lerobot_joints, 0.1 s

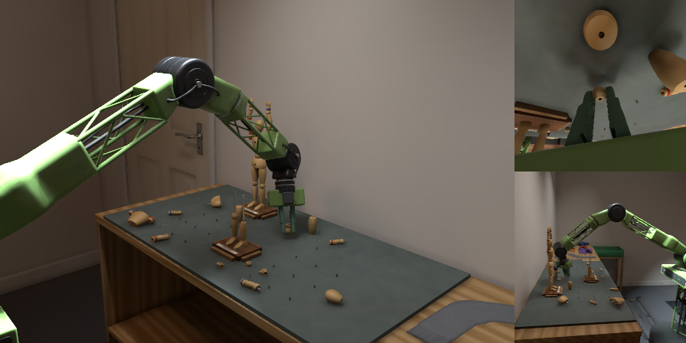R joints -2 59 71 -21 64 -43, 1006 -43 871, -21 -34 -92, 84 -54 1, 19. Torso joints 662. Base. Camera -25 -1042 1487, 64 71 -28, 75 -67 1
{"j1.pos": -2.2, "j2.pos": 59.2, "j3.pos": 71.3, "j4.pos": -21.3, "j5.pos": 64.5, "j6.pos": -42.9, "grip.pos": 19, "t1.pos": 662.4, "forward.pos": 0.0, "left.pos": 0.0, "turn_left.pos": 0.0}

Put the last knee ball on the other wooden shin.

{"j1.pos": -1.3, "j2.pos": 56.3, "j3.pos": 72.9, "j4.pos": -16.1, "j5.pos": 65.3, "j6.pos": -33.7, "grip.pos": 0, "t1.pos": 662.5, "forward.pos": 0.0, "left.pos": 0.0, "turn_left.pos": 0.0}
